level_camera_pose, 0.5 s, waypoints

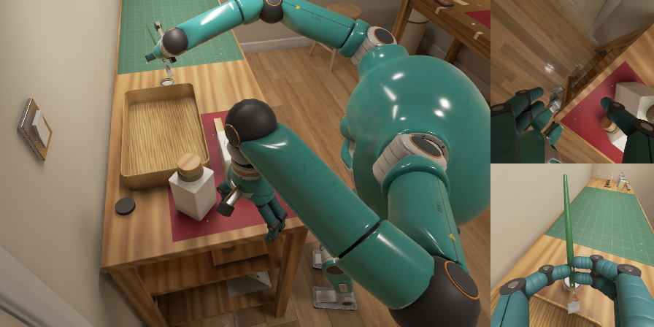R -296 570 1045, -41 55 72, 83 -10 55, 2, tips 0 -11 130, 12 8 131, -12 9 130. L 9 526 340, 1 100 0, -80 0 59, 85, tips 0 52 145, 12 -50 146, -12 -51 147. Base. Camera 1542, 0 74 68, 100 0 0
R426643511459555572583490555002t500500500i500500500m500500500 L502631335501600500420500559085t500500500i500500500m500500500 B500500500

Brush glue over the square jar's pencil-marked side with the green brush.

R446641487476563574591488540001t500515489i500486491m500488494 L502631335500600500420500559085
